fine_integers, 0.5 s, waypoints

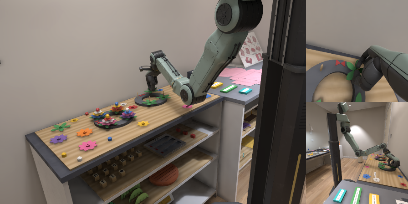R 412 -588 46, 0 0 -100, 29 -96 0, 2, tips 22 41 129, 25 69 131, 8 54 76, -13 51 67. Base. Camera 324 800 514, 6 -93 -37, -100 -4 -6
41219,-58796,4575,-31045,-4531,-34,181,2193,4059,12871,2455,6906,13092,836,5394,7561,-1347,5132,6691,0,0,0

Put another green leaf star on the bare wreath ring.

41257,-58732,3415,-31063,-4533,-37,4,2393,4659,12572,2533,6423,12842,838,5313,7611,-1345,5136,6682,1,0,4
